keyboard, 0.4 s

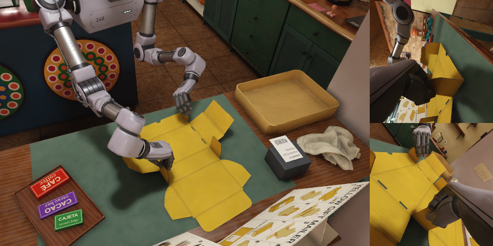R -39 822 586, 19 98 -8, 78 -10 62, 0, tips 15 40 123, 21 52 124, 5 51 126, -11 50 122, -28 48 109. L 46 828 861, 28 70 -66, 80 21 56, 0, tips 11 -40 123, 21 -49 125, 5 -54 126, -11 -47 122, -28 -49 110. Base. Camera 888, 4 72 69, 100 -5 0

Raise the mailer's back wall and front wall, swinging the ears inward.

R> a12 f1 w15 k12 e1 l10 L> d8 s15 i12 e2 j9 thumb 1 0 1 middle 0 2 -1
